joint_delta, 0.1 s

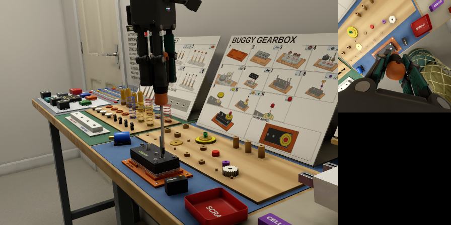R joints 105 42 76 112 -81 -82 -39, 686 -119 209, 0 0 -100, -96 -28 -1, 30. Torso joints 709. Camera 213 -556 291, 73 64 -24, 65 -76 -6

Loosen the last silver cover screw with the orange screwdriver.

R508498490494508502753491
